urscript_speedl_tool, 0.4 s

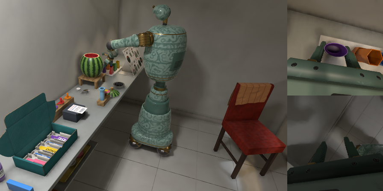R 299 784 2187, 44 86 27, 50 1 -86, 48. L -350 819 1964, -50 85 14, 27 0 96, 51. Base. Camera 888, 5 50 87, 100 -10 0

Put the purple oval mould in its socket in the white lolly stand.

speedl(in_tool([0.000, 0.000, 0.000, 0.00, 0.00, 0.00]), a=5) # right
rq_move(143) # right
speedl(in_tool([0.000, 0.000, 0.000, 0.00, 0.01, 0.00]), a=5) # left
rq_move(88) # left
set_base([0.000, 0.000, 0.000])
